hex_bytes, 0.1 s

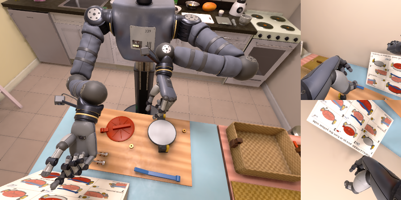R -193 356 69, -19 -33 -93, 6 94 -34, 18, tips 15 24 124, 15 70 125, 6 44 74, -10 40 66, -21 39 60. L 28 426 295, -44 79 -42, -52 16 84, 18, tips 15 -24 124, 15 -70 125, 6 -43 75, -10 -40 67, -21 -39 59. Camera 770, 4 77 63, 100 -5 0

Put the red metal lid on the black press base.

7AD94376D6B379E7D1D108008008008008008008008008008008008008008008007D18818B37D47A9838CFD800800800800800800800800800800800800800800800
